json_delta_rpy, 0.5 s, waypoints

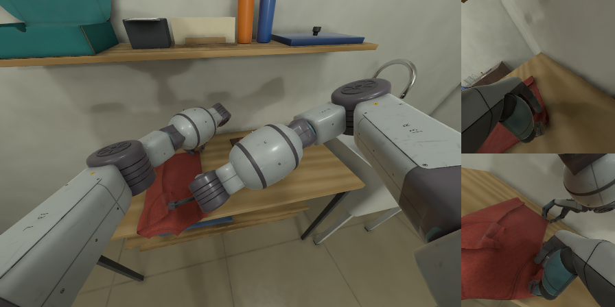R 562 -17 38, 0 1 -100, 100 -6 0, 42, tips 21 27 153, 30 89 155, 6 90 154. L 880 -17 31, 2 8 -100, -8 -99 -8, 24, tips 22 -38 152, 30 -81 154, 6 -84 154. Base. Camera 217 -23 593, 71 -20 -68, -27 -96 0

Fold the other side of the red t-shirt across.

{"right": {"position": {"x": 0.8, "y": -4.4, "z": -10.0}, "rotation": {"roll": -0.1, "pitch": 0.1, "yaw": -0.1}, "thumb": {"thumb_x": -0.2, "thumb_y": -0.4, "thumb_z": -0.2}, "index": {"index_x": 0.0, "index_y": -0.1, "index_z": 0.0}, "middle": {"middle_x": 0.0, "middle_y": 0.2, "middle_z": 0.1}}, "left": {"position": {"x": 1.9, "y": -0.5, "z": -4.0}, "rotation": {"roll": -0.1, "pitch": -0.1, "yaw": 0.0}, "grip": 0.25, "thumb": {"thumb_x": -0.2, "thumb_y": 5.4, "thumb_z": 1.0}, "index": {"index_x": 0.0, "index_y": -2.6, "index_z": 0.7}, "middle": {"middle_x": 0.0, "middle_y": 0.4, "middle_z": 1.1}}, "base": {"forward": 0.0, "left": -0.2, "turn_left": 0.0}}
